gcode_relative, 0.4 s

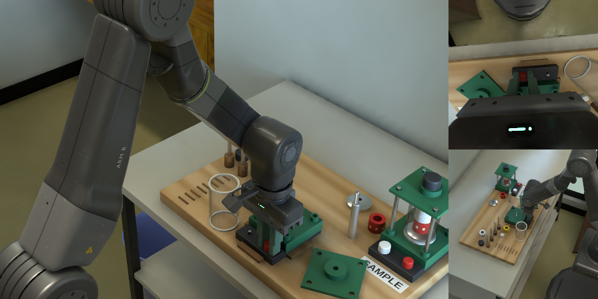R 480 -33 60, 0 0 -100, -1 100 0, 17. Base. Camera -182 -663 946, 53 60 -59, 75 -66 0

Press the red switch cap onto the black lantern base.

G91 G1 X0.7 Y-0.1 Z5.8 A0.0 B-0.1 C-0.2 S0.0
